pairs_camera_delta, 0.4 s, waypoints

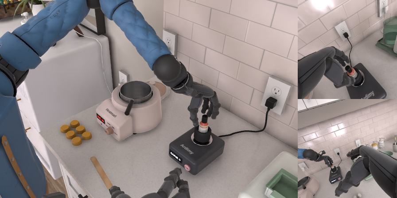R -4 156 516, 2 -14 99, 98 -20 -5, 96, tips 17 -13 122, 29 106 124, 6 107 125, -18 107 121. L 166 57 867, 12 87 47, -83 35 -44, 47, tips 17 -16 123, 26 -79 125, 6 -79 124, -15 -76 121. Camera 724, 0 -80 -60

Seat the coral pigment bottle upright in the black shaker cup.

R: position x=+0 y=+0 z=+0 rotation rx=+0.0 ry=+0.1 rz=-0.1 | L: position x=-8 y=-65 z=-38 rotation rx=+0.1 ry=+0.0 rz=+0.1 grip=+4 thumb thumb_x=+0 thumb_y=+3 thumb_z=+0 index index_x=+0 index_y=-2 index_z=+0 middle middle_x=+0 middle_y=-2 middle_z=+0 ring ring_x=-1 ring_y=-6 ring_z=+0
